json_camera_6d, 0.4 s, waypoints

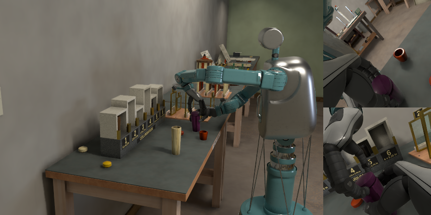R 196 69 1968, -64 52 -56, -73 -18 67, 46, tips 16 15 125, 22 75 126, 4 76 125. L 195 30 1953, -1 97 25, -83 -15 53, 42, tips 14 -17 124, 21 -75 126, 4 -73 125. Base. Camera 612, 1 -97 -25
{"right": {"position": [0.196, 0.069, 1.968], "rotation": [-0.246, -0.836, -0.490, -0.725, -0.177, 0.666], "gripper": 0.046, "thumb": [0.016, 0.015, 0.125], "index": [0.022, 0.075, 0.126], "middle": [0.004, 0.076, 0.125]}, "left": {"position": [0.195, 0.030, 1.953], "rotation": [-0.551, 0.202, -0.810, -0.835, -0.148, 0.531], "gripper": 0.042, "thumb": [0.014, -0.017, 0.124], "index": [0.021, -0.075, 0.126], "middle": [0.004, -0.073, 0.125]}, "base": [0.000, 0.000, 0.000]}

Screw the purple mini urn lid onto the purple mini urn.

{"right": {"position": [0.196, 0.069, 1.970], "rotation": [-0.247, -0.835, -0.491, -0.725, -0.177, 0.666], "gripper": 0.057, "thumb": [0.015, 0.009, 0.125], "index": [0.022, 0.083, 0.126], "middle": [0.004, 0.082, 0.125]}, "left": {"position": [0.195, 0.033, 1.953], "rotation": [-0.546, 0.196, -0.814, -0.837, -0.141, 0.528], "gripper": 0.027, "thumb": [0.018, -0.033, 0.121], "index": [0.020, -0.062, 0.123], "middle": [0.004, -0.067, 0.123]}, "base": [0.000, 0.000, 0.000]}
